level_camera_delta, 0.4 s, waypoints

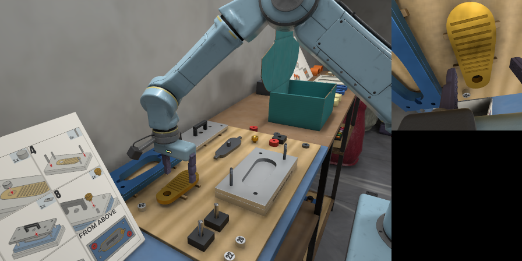R -87 367 593, 0 100 -1, 82 -1 -58, 69. Camera 432, -2 40 92, 100 5 0

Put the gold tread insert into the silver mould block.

R497526499500500500490
